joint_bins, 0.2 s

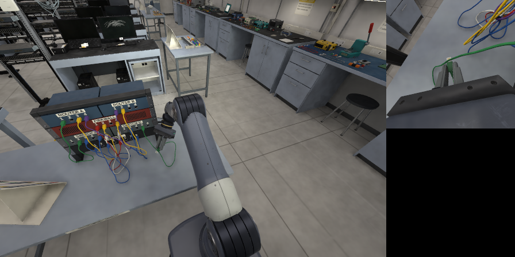R joints -1 67 53 31 90 -138, 562 125 92, -43 51 -74, 76 65 0, 13. Torso joints 525. Base. Head -20 45. Camera 19 126 753, 66 -24 -71, -34 -94 0

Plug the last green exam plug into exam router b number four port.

128 110 151 139 108 146 0 128 128 128 128 128 128
